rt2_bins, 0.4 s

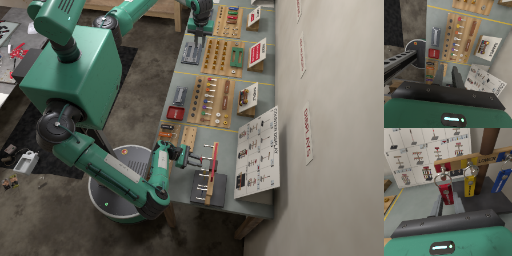R 537 -57 90, 93 1 -38, 1 -100 0, 26. L 456 377 461, -1 0 -100, 100 0 -1, 21. Base. Camera 578 -593 1299, -8 51 -85, 99 17 1

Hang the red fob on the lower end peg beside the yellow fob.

0 147 128 124 129 129 129 255 128 128 128 128 128 128 207 128 128 128
